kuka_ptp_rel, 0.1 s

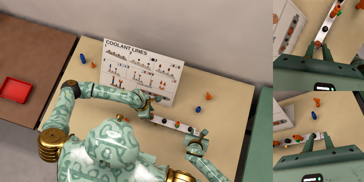R joints 1 63 -43 132 17 -71 -88, 367 -283 113, 69 1 -72, 0 -100 -1, 34. L joints 65 19 -92 98 79 -73 -151, 397 -38 110, 10 -35 -93, -96 -27 0, 27. Torso joints 433. Base. Camera -109 -152 1663, 36 13 -93, 31 -95 -1

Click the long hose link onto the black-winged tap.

L: PTP_REL {A1 0.47, A2 3.11, A3 0.25, A4 3.91, A5 -0.54, A6 -0.37, A7 2.44}
